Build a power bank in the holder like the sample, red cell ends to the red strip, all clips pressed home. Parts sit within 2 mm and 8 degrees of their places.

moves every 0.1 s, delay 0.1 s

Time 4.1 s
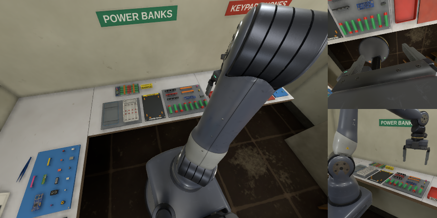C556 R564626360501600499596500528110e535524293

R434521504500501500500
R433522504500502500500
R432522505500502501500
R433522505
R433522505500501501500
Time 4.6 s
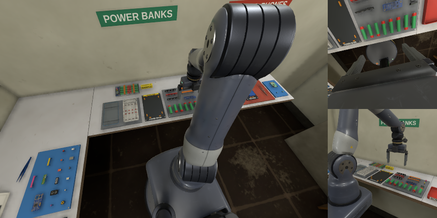C556 R528638363501600499597499526110e525526299

R433522505500502501500
R433522505500502501500
R432522505500502501500
R433522506
R433522505500501501500
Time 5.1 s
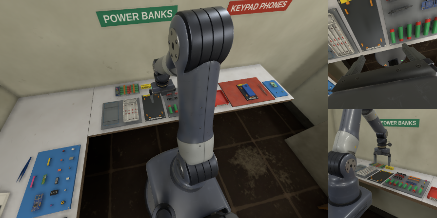C556 R492650366502600499597499523110e510533311

R432522505500502501500
R433522506
R436522506501502501500
R441521505
R455518503500501501500
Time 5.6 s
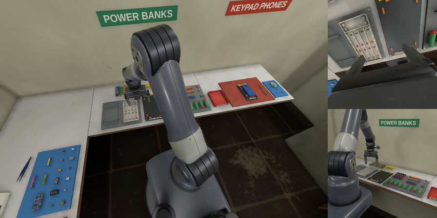C556 R456663369502600499598499519110e489546320

R471515502
R486509502
R495504501
hold
hold
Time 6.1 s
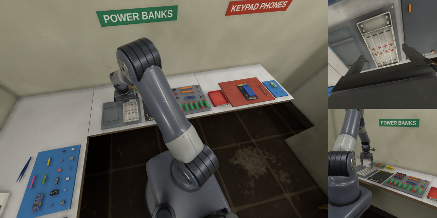C556 R445669370501600499598499519110e483551323

hold
hold
hold
R503498500
hold
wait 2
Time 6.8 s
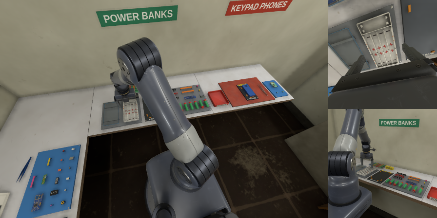C556 R445668370501600499598499519110e484551323

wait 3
R500504499
R499509498
R500513498
R501516499
R501517500
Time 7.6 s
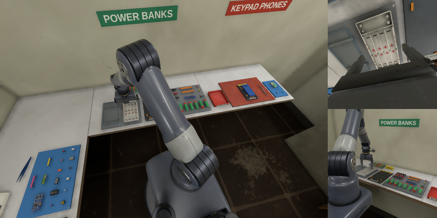C556 R445673369501600499598499519110e482554324

R501516500
R501512500
R501508499
R501505499
R501502499501500500476
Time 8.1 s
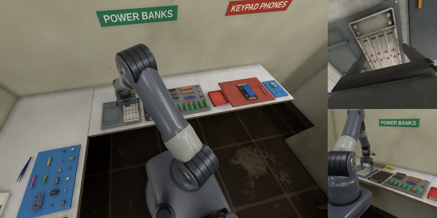C556 R445680369501600499598499519110e480558327

hold
hold
hold
R501499500
hold
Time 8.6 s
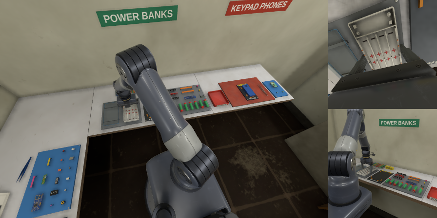C556 R445681369501600500598499519095e480558326

R501498500
R501495499
R502490500
R507485501
R515482503
R529486507
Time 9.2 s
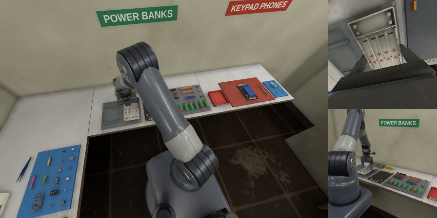C556 R447676370501600500598499519095e482555325

R543493511
R555498515
R558499515
R553499513
R542499511500500500500
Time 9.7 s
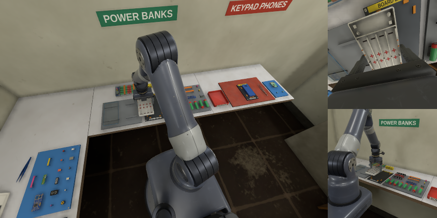C556 R474673377500600500598500519095e498549329

R527499507
R514499503
hold
hold
hold
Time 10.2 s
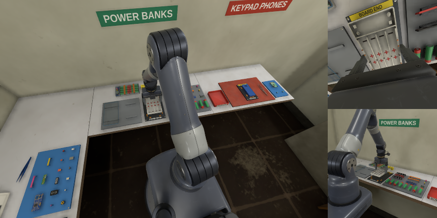C556 R482673379500600500598500519095e502548330

R501500500
hold
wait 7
R500503499
R500507499
R500510499
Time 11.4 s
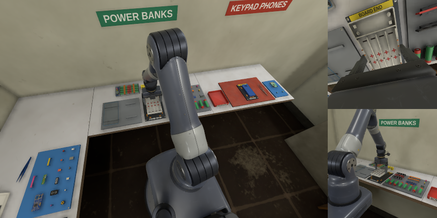C556 R482674379501600500598500519095e502549331

R501511499
R501510499
R501507499
R500505499
R500504499
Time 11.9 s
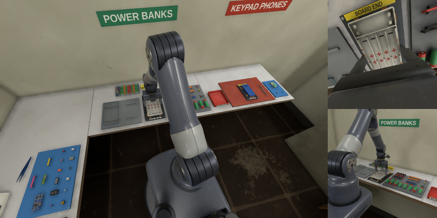C556 R482680379500600500598500519095e500552334

R501502499
R501501500
hold
R501499501
R500499500
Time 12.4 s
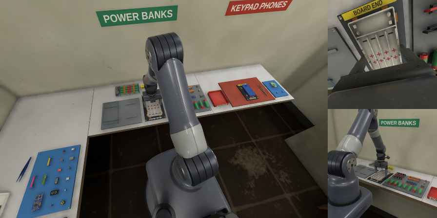C556 R482681379500600499598500519095e500553334

hold
R500499499
R500499498
R502500498
hold
R502501499
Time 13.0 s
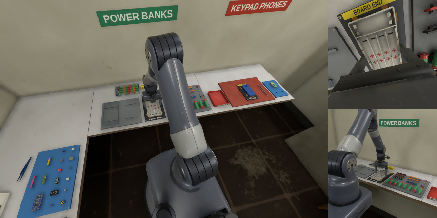C556 R482682379500600500598500519095e500553334

R501503500
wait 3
R501502499
R501505499
R501508499
R501511499
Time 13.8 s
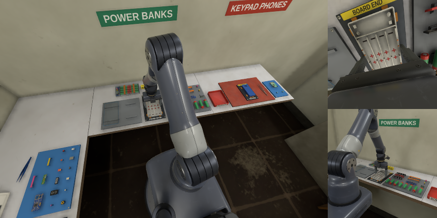C556 R482682379501600500598499519095e500554335

R501514499
R501515499
hold
hold
R501511499
R501507499
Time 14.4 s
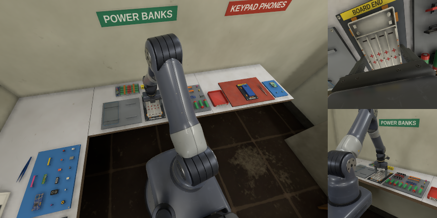C556 R482683380501600500598499519095e499554336

R501502499
R501498499
hold
R501497499
hold
hold
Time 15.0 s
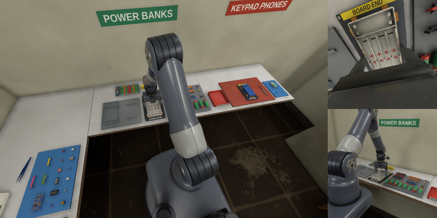C556 R482682379501600500598499519095e500553334

R501497499500500500515
hold
hold
R501500500
R501497500
R501491499
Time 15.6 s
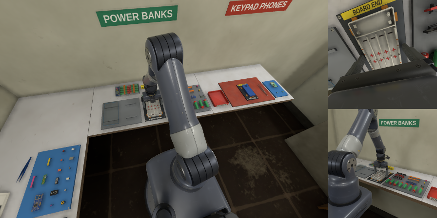C556 R482682379501600500598499519110e500553334

R502485500500497500500
R506481501500493500500
R514482504500484500460
R523488508499473500460
R530493511499463500460
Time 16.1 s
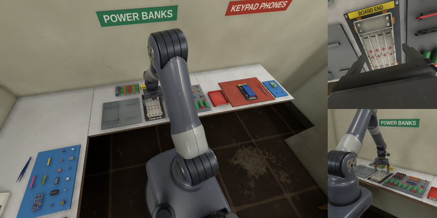C556 R486674380501600500593499537105e505548332

R535497513500456500460
R538499514500452500460
R539500514500452500460
R537500513500453500460
R535501513500455500460
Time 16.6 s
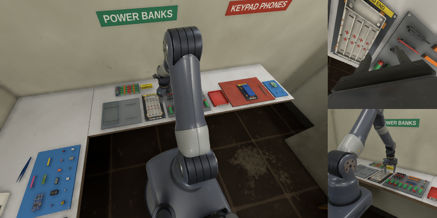C556 R505673388501600499534501594060e516549335

R530502511500462500460
R522505507500473500468
R512506504500483500500
R505505502
R501502500501498499500
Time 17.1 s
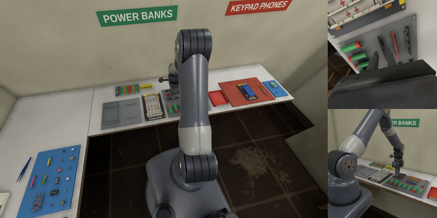C556 R517675392500600499482501598015e521552338

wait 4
R500500499
hold
R500500499
hold
hold
hold
